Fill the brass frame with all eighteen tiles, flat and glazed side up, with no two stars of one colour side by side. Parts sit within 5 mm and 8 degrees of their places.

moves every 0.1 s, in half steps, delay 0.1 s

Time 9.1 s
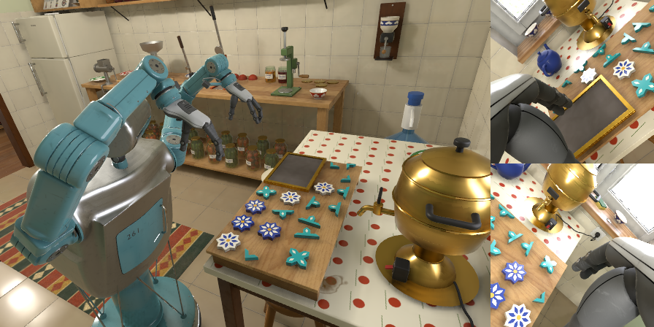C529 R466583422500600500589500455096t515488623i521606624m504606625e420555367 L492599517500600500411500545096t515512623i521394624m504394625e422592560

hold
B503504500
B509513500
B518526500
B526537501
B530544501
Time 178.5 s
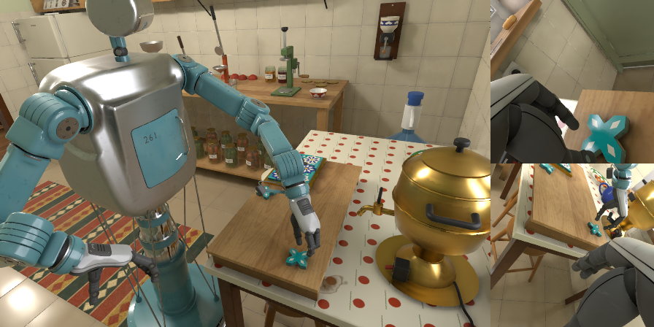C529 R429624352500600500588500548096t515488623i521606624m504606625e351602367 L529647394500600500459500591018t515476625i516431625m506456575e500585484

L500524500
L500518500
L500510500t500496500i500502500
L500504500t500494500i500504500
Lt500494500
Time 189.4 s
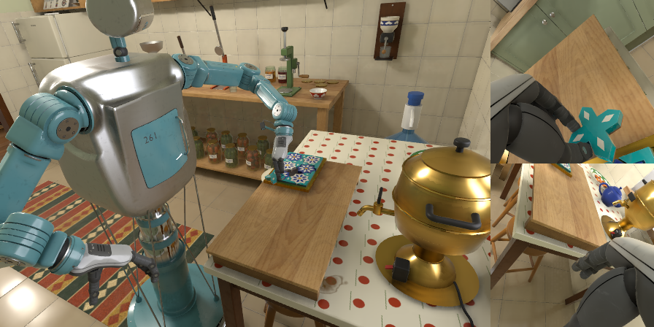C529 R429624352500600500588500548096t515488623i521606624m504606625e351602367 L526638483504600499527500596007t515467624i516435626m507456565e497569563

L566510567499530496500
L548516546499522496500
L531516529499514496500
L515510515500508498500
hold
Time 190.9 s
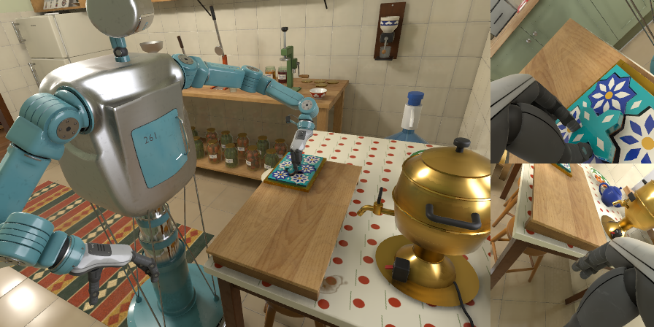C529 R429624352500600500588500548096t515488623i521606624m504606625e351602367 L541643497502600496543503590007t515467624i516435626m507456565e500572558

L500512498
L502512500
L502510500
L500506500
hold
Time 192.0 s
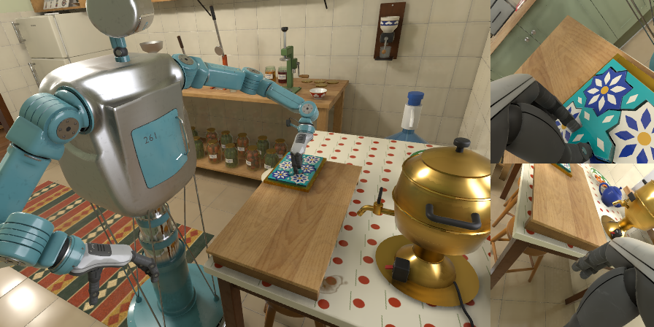C529 R429624352500600500588500548096t515488623i521606624m504606625e351602367 L541646497502600496543503590007t515468624i515435626m507456565e500574557

Lt500502500i500498500
Lt500502500i500498500
Lt500503500i500497500
Lt500504500i500499500m500500502
Lm500500506
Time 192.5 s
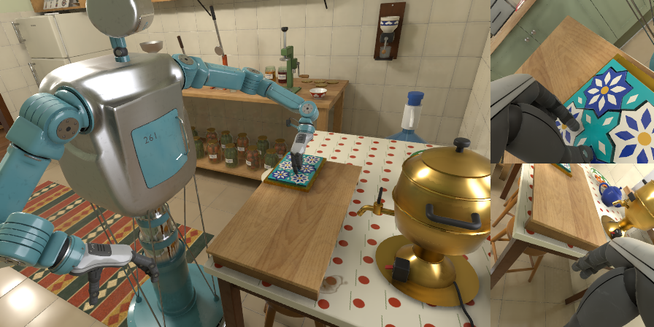C529 R429624352500600500588500548096t515488623i521606624m504606625e351602367 L541646497502600496543503590013t515471624i515431626m506456566e500574557

L500496500i500501500
L500490500m500501503
L501476506500496500500t501506500i500496500m500500502
L501464516500488500500t501511500i500490499m500500502
L505450538502478500500t500516500i500485499m500500502
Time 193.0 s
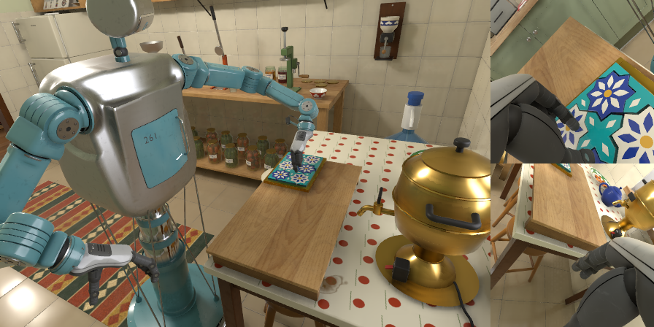C529 R429624352500600500588500548096t515488623i521606624m504606625e351602367 L541641498502600496539503592021t515478624i515428626m507457572e499571560

L506438560502470500500i500488500m500500502
L510434582502464500500
L510438600502460502500t500503500
L510446612502456502500
L511454618500456502500
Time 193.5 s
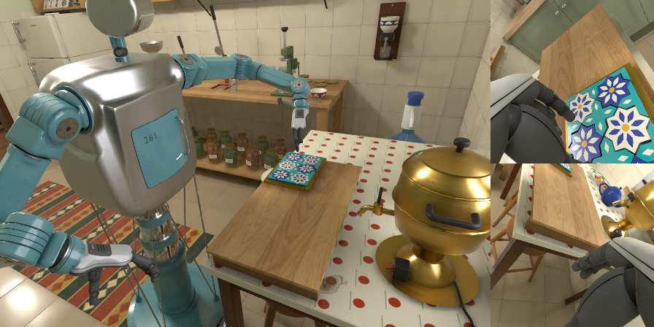C529 R429624352500600500588500548096t515488623i521606624m504606625e351602367 L544626520502600499507501600039t515490624i515416626m507457574e487559576

L512462621500456502500
L514468623502456502500
L513474617502458502500
L511480604502464502500
L508488583502472502500
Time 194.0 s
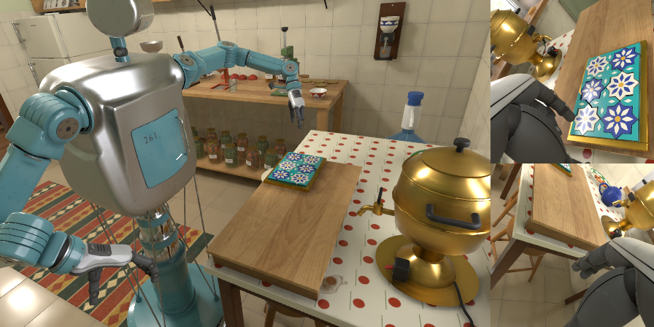C529 R429624352500600500588500548096t515488623i521606624m504606625e351602367 L547617551501600499469501595039t515491624i515416626m507457574e476548584

L506494558502480502500
L503496535500488500500
L501498515500494500500
hold
hold
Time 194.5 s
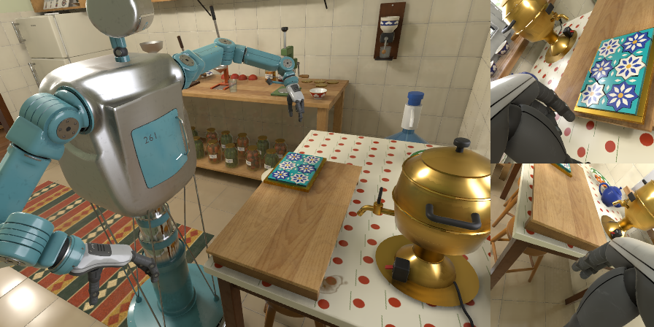C529 R429624352500600500588500548096t515488623i521606624m504606625e351602367 L548616559500600500459500591039t515491624i515416626m507457574e474547584

hold
hold
L506504483502498500500
L510510461504496501500
L517520436505492503500
L522528421507488504500
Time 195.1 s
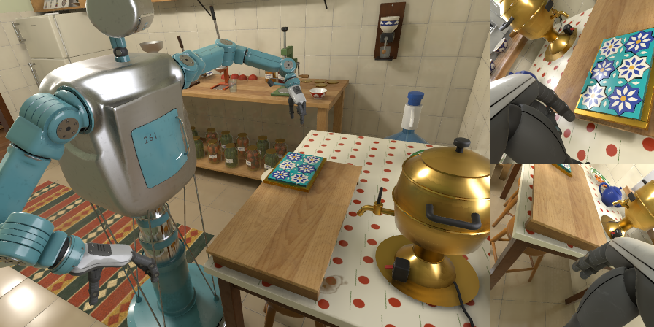C529 R429624352500600500588500548096t515488623i521606624m504606625e351602367 L550619552499600502457497590039t515491624i515416626m507457574e476548583

L526538403509484504500
L528546393509484504500
L529550388509482506500
L531552390509482506500e559548451
L528550404507484504500
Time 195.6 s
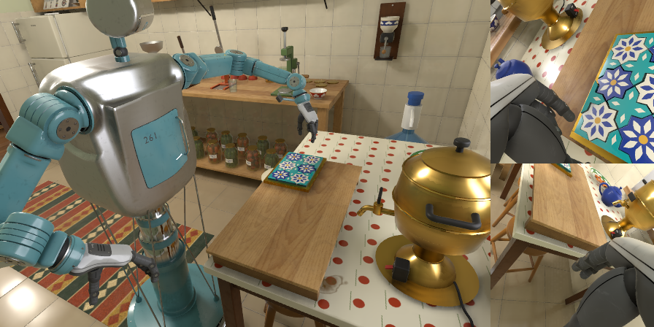C529 R429624352500600500588500548096t515488623i521606624m504606625e351602366 L556631525492599510444487582039t515491624i515416626m507457574e488560574

L522546421507486504500
L513540446505490503500
L509528465504494503500
L505514485
hold
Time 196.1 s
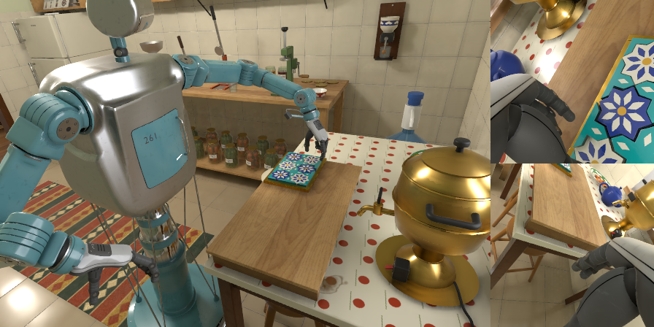C529 R429624352500600500588500548096t515488623i521606624m504606625e351602366 L560639512489598514439482577039t515491624i515416626m507457574e496567565

L500500500
hold
hold
L500516502
L500530502
L500532502
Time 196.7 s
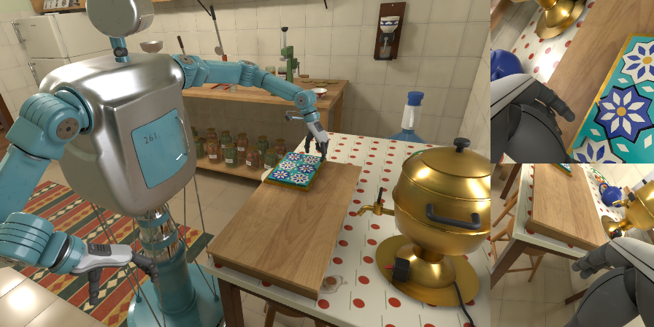C529 R429624352500600500588500548096t515488623i521606624m504606625e351602367 L560642512489598514439483577039t515491624i515416626m507457574e497568565

L500522502
L498512502
L496504501
L493502503
hold
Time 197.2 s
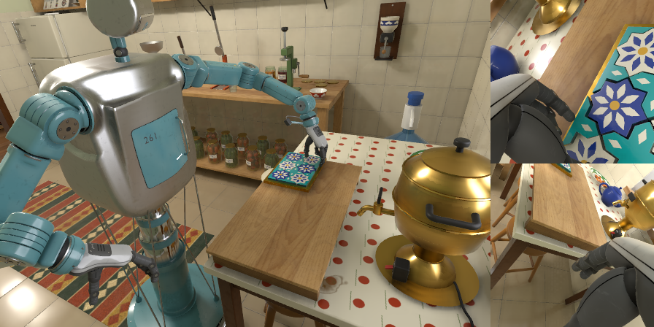C529 R429624352500600500588500548096t515488623i521606624m504606625e351602367 L559645513489598514439483577039t515491624i515416626m507457574e496569564

L494502501
L496502501
hold
hold
L502496500
L504490499
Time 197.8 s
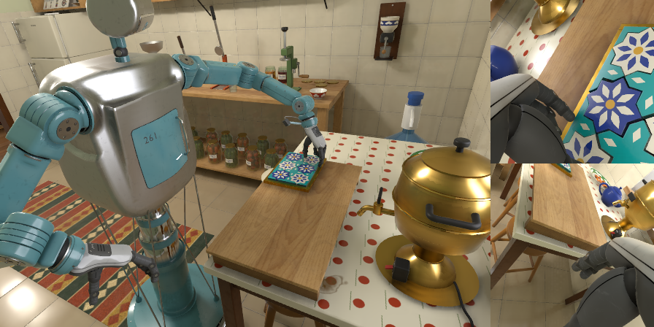C529 R429624352500600500588500548096t515488623i521606624m504606625e351602366 L558646513489598514439483577040t515491624i515415626m507457574e496569565

L505480497
L502472498
L498460510498502498500
L494450527496506497500
L487440553495510497500
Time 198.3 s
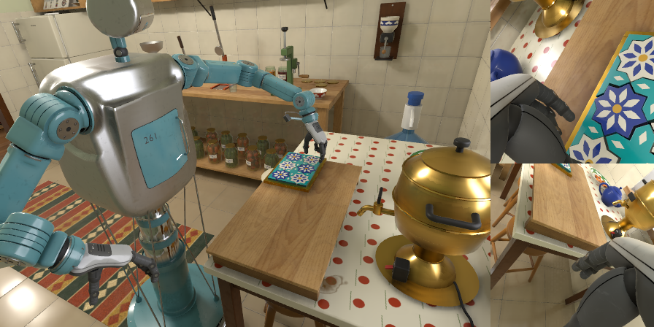C529 R429624352500600500588500548096t515488623i521606624m504606625e351602366 L559639514490599513439484578040t515491624i515415626m507457574e494565568

L481436572493514494500
L475438591491516494500
L473444603491516496500
L472452609491516496500
L474460609491516496500
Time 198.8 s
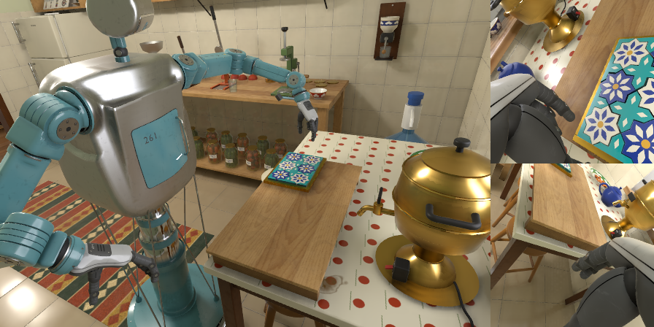C529 R429624352500600500588500548096t515488623i521606624m504606625e351602367 L553623536496600507449492586040t515491624i515415626m507457574e480553581

L475470601491514496500
L478478587493512496500
L485486564495510497500
L489494543496508499500
L496498522
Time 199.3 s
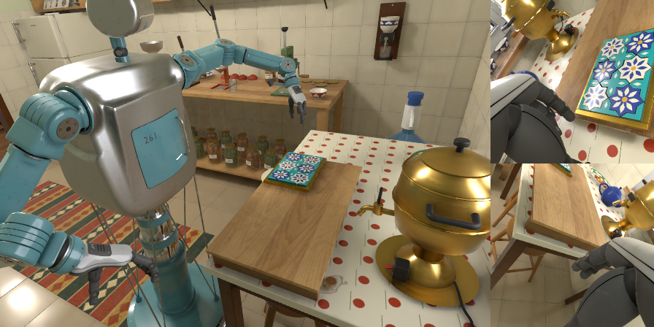C529 R429624352500600500588500548096t515488623i521606624m504606625e351602367 L548616558500600500459500591040t515491624i515415626m507457574e474547584

hold
hold
hold
hold
hold
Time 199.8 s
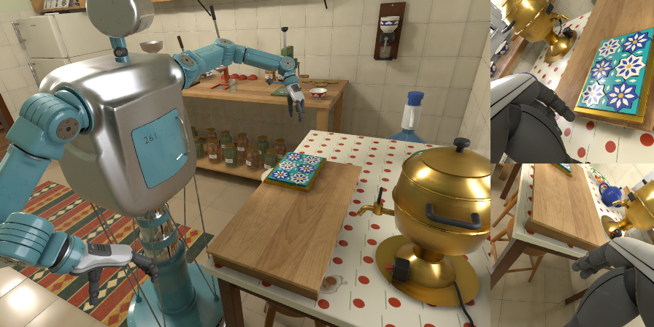C529 R429624352500600500588500548096t515488623i521606624m504606625e351602366 L548616559500600500460500592040t515491624i515415626m507457574e474547584

hold
hold
hold
hold
hold
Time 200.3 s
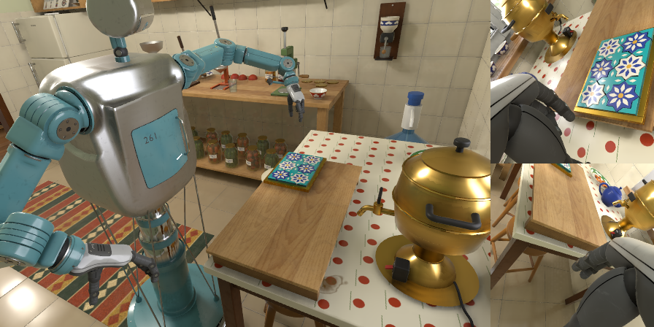C529 R429624352500600500588500548096t515488623i521606624m504606625e351602366 L548616559500600500460500592040t515491624i515415626m507457574e474547584

done
